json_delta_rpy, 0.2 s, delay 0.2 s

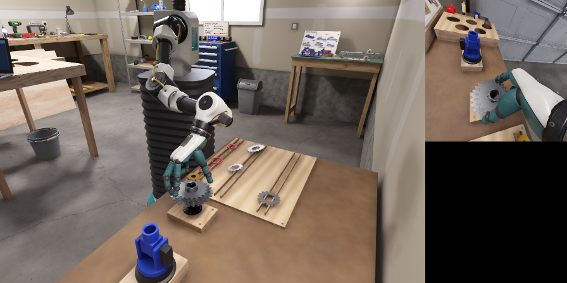R 341 -758 889, 23 -21 -95, -70 -71 -1, 94, tips 15 -8 124, 23 99 127, 6 103 125, -10 42 64, -21 39 57. Base. Camera 559 -1279 1300, -26 86 -44, 96 29 0

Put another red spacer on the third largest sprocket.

{"arm": {"position": {"x": 0.3, "y": 0.3, "z": 8.1}, "ring": {"ring_x": 0.0, "ring_y": -1.0, "ring_z": 0.6}}}
